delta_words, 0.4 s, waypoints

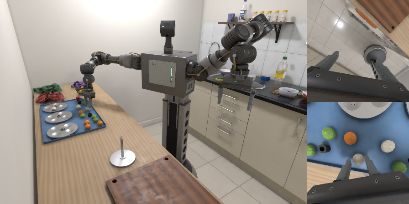R -513 599 1319, -12 98 -16, -82 -1 58, 41. L 347 323 731, 0 100 0, -82 0 57, 110. Base. Camera 643, 0 39 92, 100 0 0

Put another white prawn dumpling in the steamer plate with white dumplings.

R down 18 tipaway 0 close 1 L left 1
